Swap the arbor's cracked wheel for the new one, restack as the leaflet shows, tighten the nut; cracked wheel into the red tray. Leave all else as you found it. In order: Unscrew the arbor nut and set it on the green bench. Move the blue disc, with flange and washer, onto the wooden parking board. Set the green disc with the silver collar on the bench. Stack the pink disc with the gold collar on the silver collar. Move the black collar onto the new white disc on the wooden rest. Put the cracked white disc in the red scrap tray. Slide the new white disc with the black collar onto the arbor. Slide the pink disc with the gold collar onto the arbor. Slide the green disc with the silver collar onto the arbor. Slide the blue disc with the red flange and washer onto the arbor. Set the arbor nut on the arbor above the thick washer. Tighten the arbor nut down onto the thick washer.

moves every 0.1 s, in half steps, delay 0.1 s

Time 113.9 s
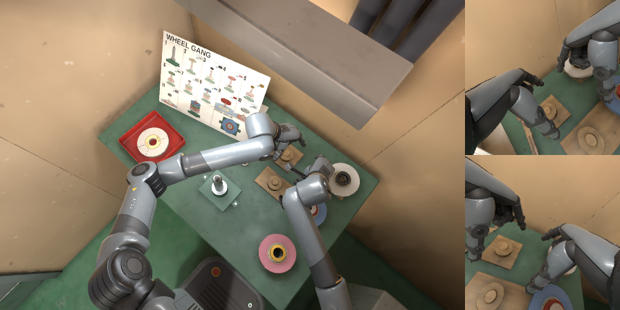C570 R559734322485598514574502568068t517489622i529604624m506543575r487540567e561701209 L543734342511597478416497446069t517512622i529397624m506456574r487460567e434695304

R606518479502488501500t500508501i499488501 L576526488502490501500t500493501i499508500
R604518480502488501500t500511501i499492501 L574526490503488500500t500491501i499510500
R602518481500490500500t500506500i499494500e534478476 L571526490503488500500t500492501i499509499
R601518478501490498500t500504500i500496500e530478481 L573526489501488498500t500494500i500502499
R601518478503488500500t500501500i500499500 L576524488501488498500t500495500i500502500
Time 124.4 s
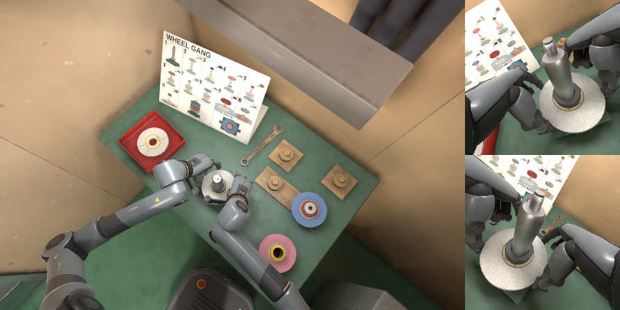C570 R493751310480598507545503589053t508497622i527589625m506545563r486543556e541706208 L471749323515598484442496418049t510498623i527411625m506455564r487458557e377707257

R507498491t500499500i500501500 L492504501t507498501i500500501m500502507r500501505
R516498487i500501500 L482502506t506503501i500496500m500500508r500502509
R520498488t499496499i500501500 L480500510t504504500i500495499m500500506r500502507
R515498491t500498500i500502500m500500501 Lm500500505r500501505
R505500497t504501501i500504500m500499505r500499505 L496500502i500498500
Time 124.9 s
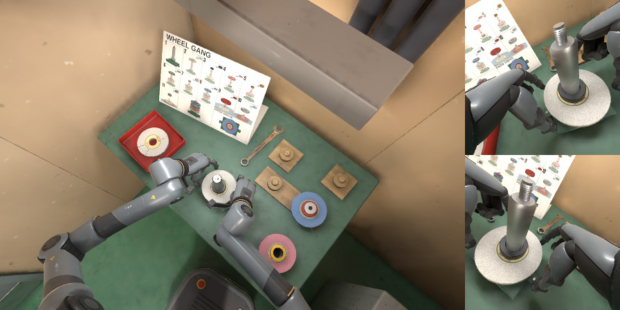C570 R496751308479597508545502590056t508496622i528591625m506545563r486543556e544707205 L467750325516597484441496419052t517500624i528407625m506456572r487460565e375706257

Rt506502501m500500506r500497506
Rt507503501m500500506r500498508 Lm500500501
R500498500m500500506 L500498500
R500490500t503501501r500500504e505486504 L500490500e500492500
R500476500m500499504e505472504 L500476500e500478500
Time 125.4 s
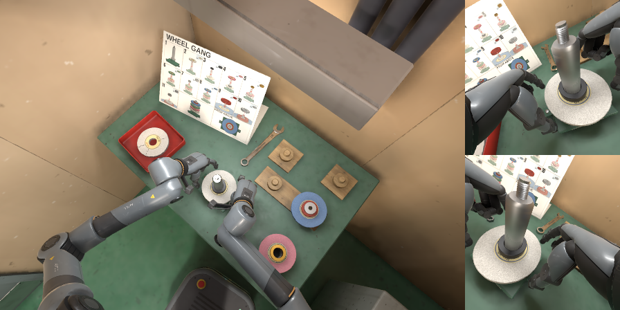C570 R496751308479597508544503590055t515498623i528594625m506545572r487540565e544707205 L467750325516597484441496419054t517501623i528406625m506456575r487460567e375706257

R501462498e502462501 L500462500e500464500
R501452498e500456500 L500450500e499456502
R500446500e500454503 L498444499e498452503
R500452500e500456503 L500452500e499456502
R500458500e499458502 L501458498e500460500
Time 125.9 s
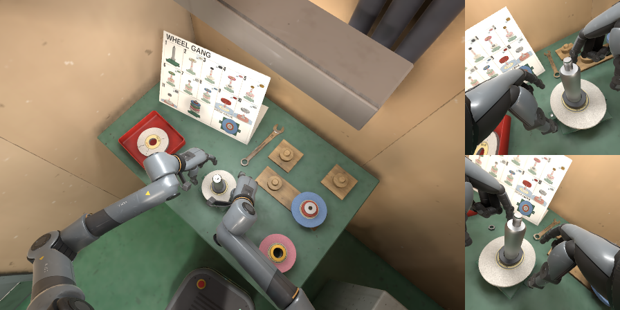C570 R496739308479597508544503590054t516498624i528594625m506544575r487540566e545697205 L467738325516597484441496419054t517501623i528406625m506456575r487460567e375696257

R500460500e500460500 L501460498e500460500
R500460500e499460502 L500462500e500460500
R498460499e500460500 L500462500e500460500
R500466500e498460499 L501464498e501462498
R500476500e497466498 L500476500e502466497
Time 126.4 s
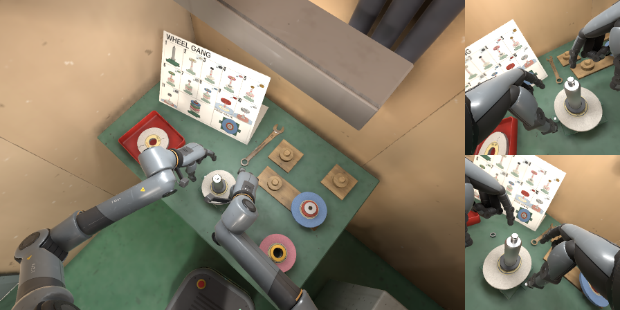C570 R496728308479597508544503590054t516498624i528594625m506544575r487540566e545686205 L467727325516597484441496419054t517501623i528406625m506456575r487460567e375685257

L500492500
hold
hold
hold
hold
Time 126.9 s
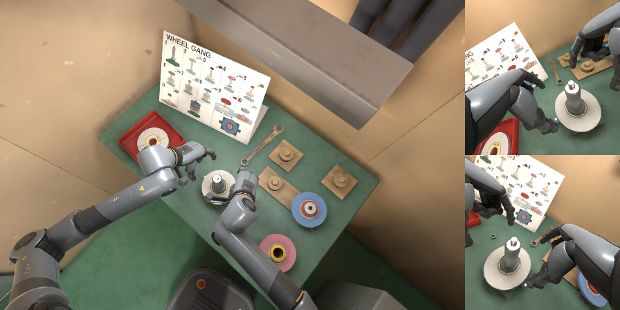C570 R496726308479597508544503590054t516498624i528594625m506544575r487540566e544682205 L467725325516597484441496419054t517501623i528406625m506456575r487460567e375681257

R515502484500498500500 L504470495
R530508468 L509444489500498500500
R544512453500496500500 L526436467500496500500
R553514445500494500500t501501500i500497500 L545446443500496500500t500496500i500502500
R557516443500494500500t501503500i500496500e550498437 L556468429500494500500t500497500i500501500
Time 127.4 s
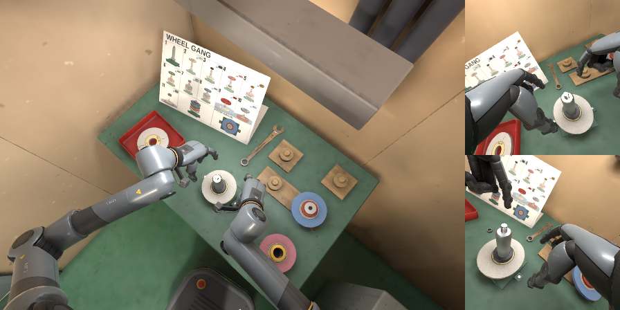C570 R503728300479597507542503591054t516498624i528594625m506544575r487540566e549683199 L471715320517597484443496418054t517501623i528406625m506456575r487460567e375680258

R556516442500494500500e548494436 L561488423500494500500t500493501i500505501m500500499r500500499
R555516444500494500500t500501500e544492435 L563500420500494500500t500499500i500503500m500499500r500499500
R555516444500496500500t500504500i500494500m500500499r500500499e539490434 L563504420500494500500t500496500i500503500m500500499r500500499
R555516444500496500500t500499500i500499500m500500501r500500501 L563504420500492500500t500501499i500498499m500500501r500500501
R555516444500494500500t500504500i500496500m500500499r500500499 L563504420500492500500t500499500i500499500
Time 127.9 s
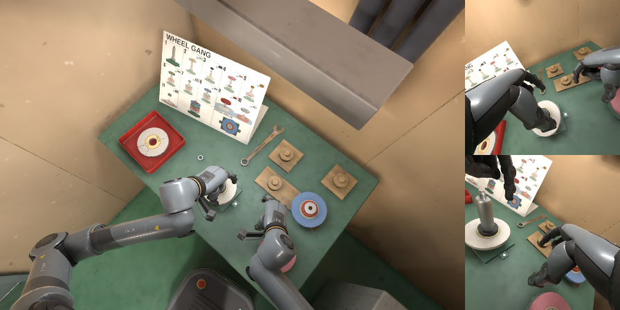C570 R518732285478597507538502593047t517502624i527587625m506544574r487540566e562682181 L487712299517597485448497415046t517495624i527411625m506456574r487460566e382687256

R556516442500494500500t499500500i500503500m500500501r500500501 L563508420501494498500t500502500
R556516442500494500500 L562516421500494500500i500501500
R555516444500494500500t500499500 L559530425500494500500
R555516444498494499500e526462441 L556542429500494500500
R555516444498494499500e525458446 L547560437500496500500
